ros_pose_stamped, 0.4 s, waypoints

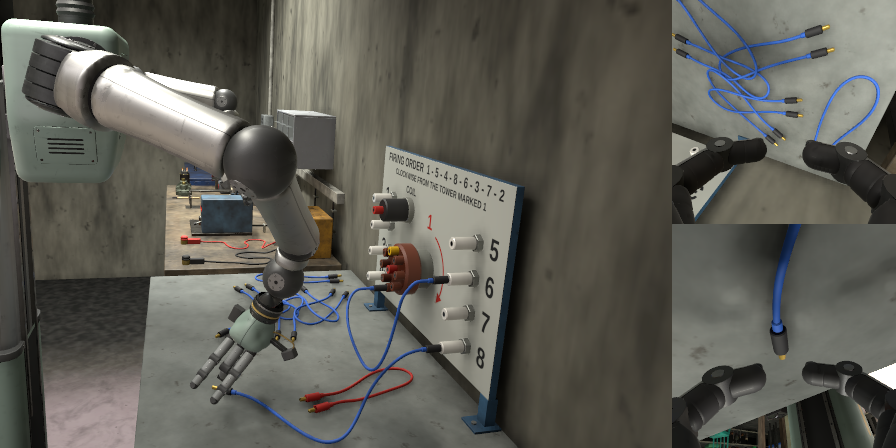R 331 -185 45, -38 18 -91, -57 -82 8, 24, tips 0 -22 129, 23 102 130, 0 20 131, -23 103 129. L 443 428 255, 20 -34 -92, 1 94 -35, 24, tips 0 22 129, 23 -103 129, 0 -20 130, -23 -103 129. Base. Camera 224 -1206 602, 28 93 -23, 96 -27 6
right_pose: {position: {x: 0.3313, y: -0.1848, z: 0.0452}, orientation: {x: -0.929, y: 0.300, z: 0.214, w: 0.028}}
right_gripper: {position: 0.0242}
right_thumb: {thumb_x: 0.0000, thumb_y: -0.0217, thumb_z: 0.1294}
right_index: {index_x: 0.0230, index_y: 0.1021, index_z: 0.1297}
right_middle: {middle_x: 0.0000, middle_y: 0.0202, middle_z: 0.1306}
right_ring: {ring_x: -0.0230, ring_y: 0.1027, ring_z: 0.1289}
left_pose: {position: {x: 0.4426, y: 0.4278, z: 0.2553}, orientation: {x: -0.012, y: 0.979, z: -0.175, w: 0.100}}
left_gripper: {position: 0.0240}
left_thumb: {thumb_x: 0.0000, thumb_y: 0.0221, thumb_z: 0.1287}
left_index: {index_x: 0.0230, index_y: -0.1029, index_z: 0.1288}
left_middle: {middle_x: 0.0000, middle_y: -0.0196, middle_z: 0.1302}
left_ring: {ring_x: -0.0230, ring_y: -0.1029, ring_z: 0.1288}
base: {forward: 0.0000, left: 0.0000, turn_left: 0.000}

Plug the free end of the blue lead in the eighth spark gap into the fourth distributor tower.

right_pose: {position: {x: 0.3292, y: -0.1819, z: -0.0005}, orientation: {x: -0.931, y: 0.296, z: 0.210, w: 0.028}}
right_gripper: {position: 0.0244}
right_thumb: {thumb_x: 0.0000, thumb_y: -0.0224, thumb_z: 0.1291}
right_index: {index_x: 0.0230, index_y: 0.1032, index_z: 0.1288}
right_middle: {middle_x: 0.0000, middle_y: 0.0208, middle_z: 0.1303}
right_ring: {ring_x: -0.0230, ring_y: 0.1025, ring_z: 0.1295}
left_pose: {position: {x: 0.4422, y: 0.4279, z: 0.2554}, orientation: {x: -0.011, y: 0.979, z: -0.175, w: 0.100}}
left_gripper: {position: 0.0239}
left_thumb: {thumb_x: 0.0000, thumb_y: 0.0218, thumb_z: 0.1286}
left_index: {index_x: 0.0230, index_y: -0.1030, index_z: 0.1287}
left_middle: {middle_x: 0.0000, middle_y: -0.0194, middle_z: 0.1305}
left_ring: {ring_x: -0.0230, ring_y: -0.1029, ring_z: 0.1287}
base: {forward: 0.0001, left: 0.0000, turn_left: 0.000}
